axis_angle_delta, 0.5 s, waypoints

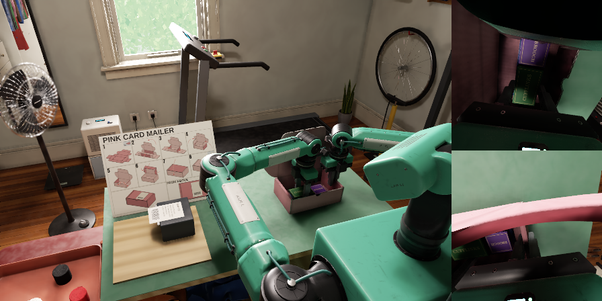R 595 -212 51, 1 0 -100, 3 -100 0, 9. L 586 -75 49, 0 -1 -100, -100 -2 0, 49. Base. Camera -248 456 844, 81 -23 -54, -28 -96 -2

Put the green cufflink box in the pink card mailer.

right position: -0.1 -0.1 -0.5; rotation: 0.50 0.83 -0.26 0.1; gripper: 0.0
left position: 0.0 0.0 -1.9; rotation: -0.50 -0.75 0.43 0.1; gripper: 3.9
base: 0.0 0.0 0.0
